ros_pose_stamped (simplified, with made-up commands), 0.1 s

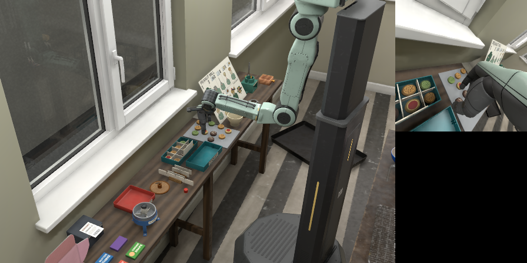R 538 41 109, 0 0 -100, 70 -71 0, 24, tips 19 26 148, 20 86 150, 8 52 89, -14 48 80. Camera -584 1530 1321, 51 -66 -55, -79 -61 -1
pose: {position: {x: 0.5379, y: 0.0413, z: 0.1089}, orientation: {x: 0.925, y: 0.379, z: -0.001, w: 0.000}}
gripper: {position: 0.0241}
thumb: {thumb_x: 0.0191, thumb_y: 0.0261, thumb_z: 0.1483}
index: {index_x: 0.0195, index_y: 0.0861, index_z: 0.1499}
middle: {middle_x: 0.0078, middle_y: 0.0524, middle_z: 0.0894}
ring: {ring_x: -0.0135, ring_y: 0.0484, ring_z: 0.0796}

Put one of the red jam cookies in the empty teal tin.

pose: {position: {x: 0.5416, y: 0.0360, z: 0.1065}, orientation: {x: 0.925, y: 0.379, z: -0.001, w: 0.001}}
thumb: {thumb_x: 0.0189, thumb_y: 0.0263, thumb_z: 0.1483}
index: {index_x: 0.0190, index_y: 0.0860, index_z: 0.1499}
middle: {middle_x: 0.0078, middle_y: 0.0528, middle_z: 0.0894}
ring: {ring_x: -0.0135, ring_y: 0.0483, ring_z: 0.0793}
